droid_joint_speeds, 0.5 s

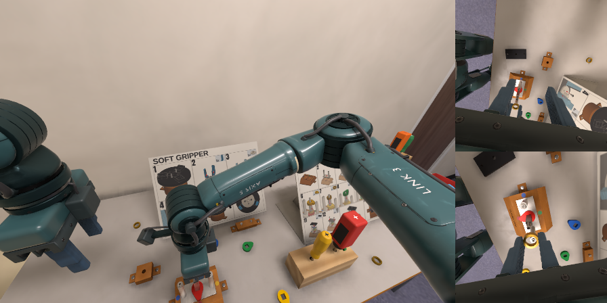R joints 97 8 -105 113 -90 75 6, 310 31 158, 1 0 -100, 99 13 1, 24. L joints 108 60 -86 135 -70 97 -4, 301 202 309, 1 0 -100, 99 16 1, 50. Torso joints 491. Base. Head -8 32. Camera 118 -12 591, 84 -12 -53, -14 -99 0

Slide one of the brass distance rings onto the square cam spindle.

[-0.01, -0.07, 0.01, -0.04, 0.00, 0.00, -0.01, 0.86, 0.00, 0.01, 0.00, 0.00, 0.00, 0.00, -0.01, 0.54, 0.000, 0.000, 0.000, 0.000, 0.00, 0.00]
